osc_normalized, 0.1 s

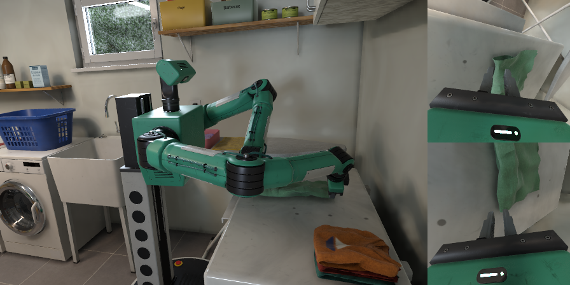R 702 -70 49, 1 58 -82, 1 82 58, 18. L 415 -66 52, 1 56 -83, 1 83 56, 22. Base. Camera 535 -1165 551, -24 93 -26, 97 24 -6

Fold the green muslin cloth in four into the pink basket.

[-0.007, -0.002, 0.047, -0.015, 0.026, -0.055, 0.64, 0.014, 0.039, 0.044, -0.044, 0.031, -0.067, 0.60, 0.000, 0.000, 0.000]
